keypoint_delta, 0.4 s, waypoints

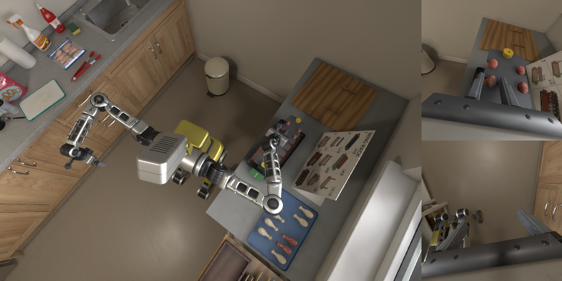R -781 1103 276, 0 100 0, -88 0 48, 110. L 315 1114 436, 54 56 63, 76 -1 -64, 34. Base. Camera 1281, -9 94 32, 100 9 0

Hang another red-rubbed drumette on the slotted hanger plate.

L500490500 B500500500
